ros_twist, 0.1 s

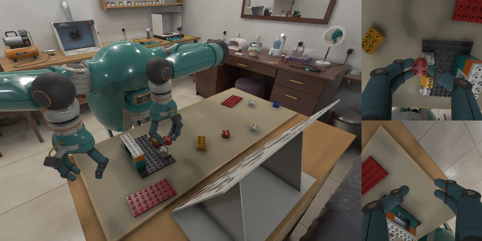R 472 -333 953, -3 -4 -100, -64 -77 5, 46, tips 0 -32 145, 12 31 146, -12 31 146. L 466 -74 935, 0 3 -100, -6 -100 -3, 22, tips 0 18 145, 12 -21 146, -12 -20 146. Base. Camera 886 -332 1334, -66 50 -56, 62 79 -2

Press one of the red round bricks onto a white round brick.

right_twist: {linear: {x: 0.000, y: 0.000, z: 0.000}, angular: {x: 0.00, y: 0.00, z: 0.00}}
right_gripper: {position: 0.047}
right_thumb: {thumb_x: 0.000, thumb_y: 0.000, thumb_z: 0.000}
right_index: {index_x: 0.000, index_y: 0.000, index_z: 0.000}
right_middle: {middle_x: 0.000, middle_y: 0.000, middle_z: 0.000}
left_twist: {linear: {x: -0.002, y: -0.016, z: -0.015}, angular: {x: 0.00, y: 0.00, z: 0.00}}
left_gripper: {position: 0.007}
left_thumb: {thumb_x: 0.000, thumb_y: 0.000, thumb_z: 0.000}
left_index: {index_x: 0.000, index_y: 0.000, index_z: 0.000}
left_middle: {middle_x: 0.000, middle_y: 0.000, middle_z: 0.000}
cmd_vel: {linear: {x: 0.000, y: 0.000}, angular: {z: 0.00}}
